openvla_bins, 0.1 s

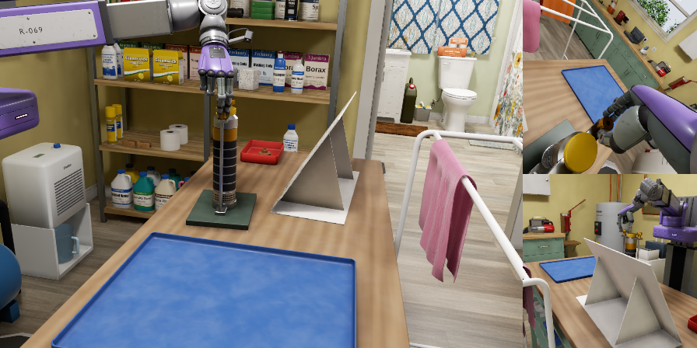R -88 -153 1046, -6 94 34, 21 35 -91, 23, tips 16 27 122, 24 66 123, 6 66 123, -8 28 66, -17 31 57. Base. Camera 503, 5 -94 -34

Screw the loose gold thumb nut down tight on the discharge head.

128 128 128 130 90 114 87 128 126 128 128 130 128 128 130 128 128 128 130 128 128 130 128 128 128
